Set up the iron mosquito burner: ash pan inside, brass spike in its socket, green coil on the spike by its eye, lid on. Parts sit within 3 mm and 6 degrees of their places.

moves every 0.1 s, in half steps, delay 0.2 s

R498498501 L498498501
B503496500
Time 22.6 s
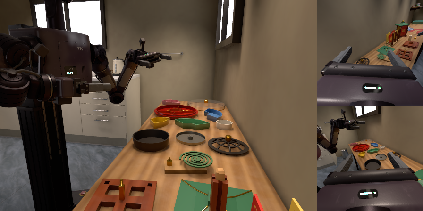C514 R451523394562509578578499438110e341543367 L500506478555509417418523448110e429561558

B511486500
L499500498 B520475500
R502504490 B524470500
B521474500
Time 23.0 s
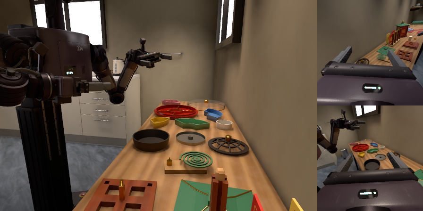C514 R453522389562509578578498438110e344543360 L502505473555508417418523448110e431561552

B512485500
hold
hold
hold
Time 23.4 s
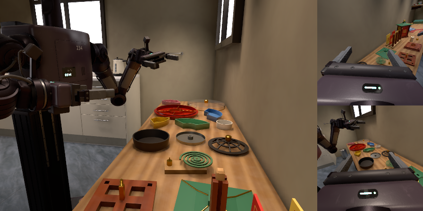C514 R457523377562508578578499438110e347543351 L506506460555509417418523448110e434561542

hold
hold
hold
hold
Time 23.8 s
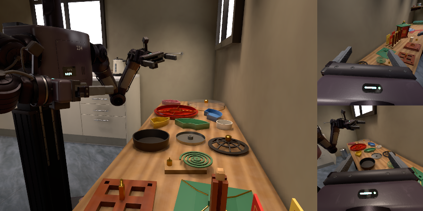C514 R457523379562509578578499438110e347543351 L506506463555509417418523448110e434561543

hold
hold
L508518498502498504460
L520538491506496508460
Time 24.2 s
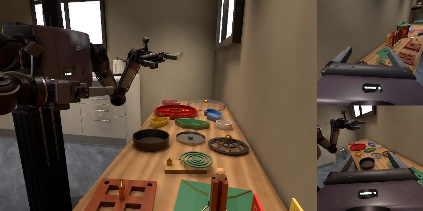C514 R456522379562509578578499438110e347543351 L505506463555509417418523448110e434561543

L528556489511490515460
L533568489515486522500
L533576489517484527460
L533576489519482527460e537484503
